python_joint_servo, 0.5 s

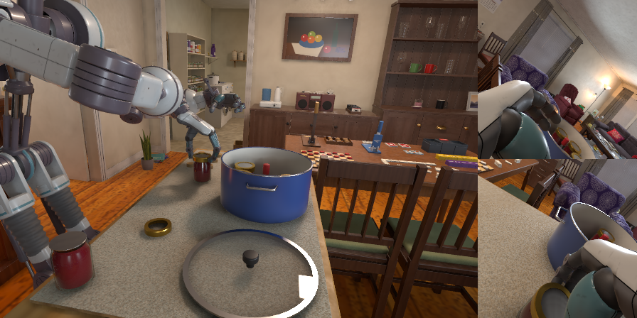R joints 91 16 -100 114 37 -94 109, 558 135 112, -1 1 -100, 99 -14 -1, 63, tips 22 15 153, 34 99 154, 9 98 154. L joints 13 45 10 104 118 -55 7, 599 333 264, -1 -97 -25, -98 6 -16, 85, tips 21 -5 153, 33 -110 154, 9 -110 154. Torso joints 530. Base. Camera 838 -847 442, -13 94 -32, 99 15 4
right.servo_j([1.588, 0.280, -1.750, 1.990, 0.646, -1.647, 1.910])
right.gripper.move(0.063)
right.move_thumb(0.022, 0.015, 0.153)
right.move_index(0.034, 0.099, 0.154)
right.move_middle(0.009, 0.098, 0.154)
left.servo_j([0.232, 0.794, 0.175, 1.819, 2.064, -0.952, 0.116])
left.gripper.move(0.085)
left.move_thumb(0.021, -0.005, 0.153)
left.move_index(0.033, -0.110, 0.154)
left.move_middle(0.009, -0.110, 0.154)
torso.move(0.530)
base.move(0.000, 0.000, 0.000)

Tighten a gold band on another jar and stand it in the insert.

right.servo_j([1.580, 0.258, -1.743, 1.971, 0.660, -1.712, 1.957])
right.gripper.move(0.048)
right.move_thumb(0.024, 0.048, 0.147)
right.move_index(0.032, 0.083, 0.152)
right.move_middle(0.009, 0.083, 0.150)
left.servo_j([0.234, 0.794, 0.174, 1.820, 2.064, -0.951, 0.117])
left.gripper.move(0.084)
left.move_index(0.033, -0.111, 0.154)
